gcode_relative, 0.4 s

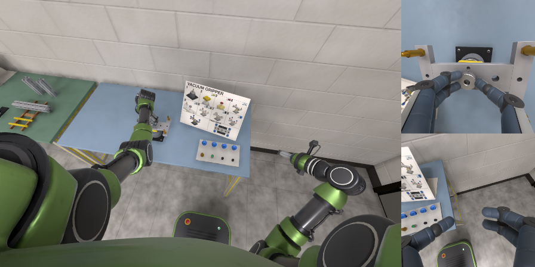R 443 -329 332, 59 -13 -80, -20 -98 1, 44, tips 0 -31 129, 12 30 131, -12 30 131. L 627 423 131, -2 -15 -99, 7 99 -15, 22, tips 0 19 144, 12 -19 146, -12 -20 146. Base. Camera 101 14 969, 51 9 -85, 18 -98 0

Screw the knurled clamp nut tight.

T1 G91 G1 X0.1 Y0.3 Z0.1 A0.0 B0.0 C0.0 S43.7
T2 G91 G1 X1.9 Y-0.1 Z0.0 A0.5 B0.1 C-37.7 S6.8
M100 (base) 0.3 0.2 0.0
